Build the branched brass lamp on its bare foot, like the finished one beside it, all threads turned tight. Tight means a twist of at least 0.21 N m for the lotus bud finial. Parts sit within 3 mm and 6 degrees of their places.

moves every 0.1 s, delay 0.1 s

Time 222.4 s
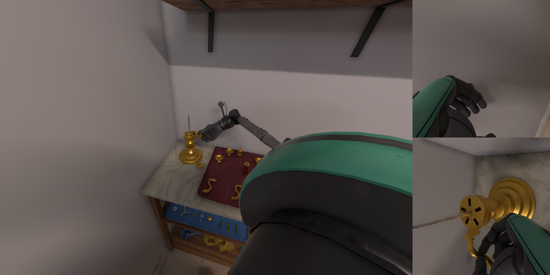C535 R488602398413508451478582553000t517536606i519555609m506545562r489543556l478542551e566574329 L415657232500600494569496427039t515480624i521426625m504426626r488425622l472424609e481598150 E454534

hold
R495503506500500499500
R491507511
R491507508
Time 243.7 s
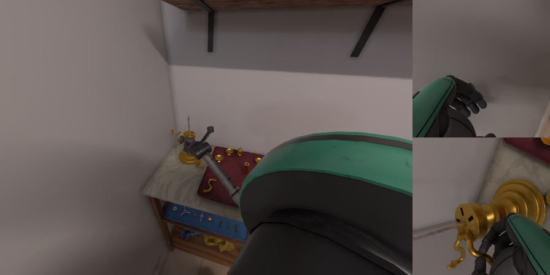C535 R469611402423498564537580548000t518536605i519555608m507545563r490542556l478542551e542611291 L415657232500600494569496427039t515480624i521426625m504426626r488425622l472424609e481598150 E454534

R493499502499511500500
R495500500499507500500
hold
hold
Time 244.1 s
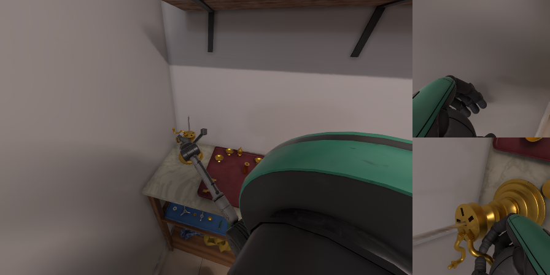C535 R467610404434497575544580541000t518536605i519555608m507545563r490542556l478542551e530611287 L415657232500600494569496427039t515480624i521426625m504426626r488425622l472424609e481598150 E454534

hold
R497502499
R497504499
R498504499
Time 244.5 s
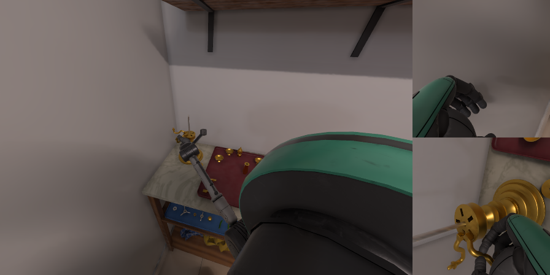C535 R467611404435497576544580541000t518536605i519555608m507545563r490542556l478542551e529611287 L415657232500600494569496427039t515480624i521426625m504426626r488425622l472424609e481598150 E454534

hold
hold
hold
R499500500
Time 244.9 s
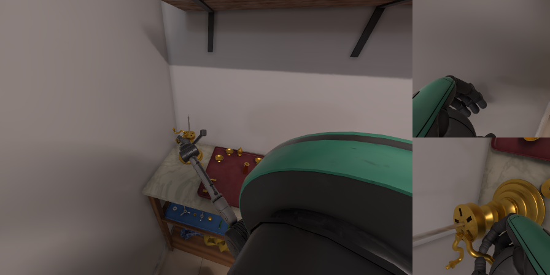C535 R467611404435497576544580541000t518535606i519555608m507545563r490542556l478542551e529611287 L415657232500600494569496427039t515480624i521426625m504426626r488425622l472424609e481598150 E454534

R500498500
R500497500
R499497500
R499497500
